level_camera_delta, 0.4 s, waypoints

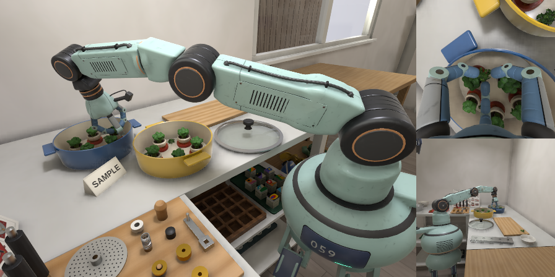R -319 335 683, 16 95 27, -34 31 -89, 24, tips 0 -21 132, 16 9 132, -17 9 133. Base. Camera 395, -2 48 88, 100 4 0

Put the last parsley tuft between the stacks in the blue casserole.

R499542499499500498485t500502499i497498498m502498498 B500500500
